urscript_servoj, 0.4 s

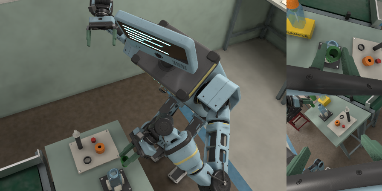R joints 61 88 39 133 -49 82 21, 316 -279 366, 52 60 -60, 68 -72 -13, 110. L joints 95 41 -37 132 -132 99 47, 544 180 197, 75 -20 -63, -26 -97 0, 31. Torso joints 271. Base. Camera 822 595 1109, -44 -50 -74, -76 65 1
servoj([1.0714, 1.5350, 0.6754, 2.3172, -0.8565, 1.4237, 0.3729]) # right
rq_move(0) # right
servoj([1.6632, 0.7128, -0.6434, 2.3126, -2.3120, 1.7260, 0.8233]) # left
rq_move(184) # left
set_torso([0.271])
set_base([0.000, 0.000, 0.0000])

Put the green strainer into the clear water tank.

servoj([1.6801, 0.6524, -0.6902, 2.1723, -2.3673, 1.6586, 0.7654]) # left
rq_move(255) # left
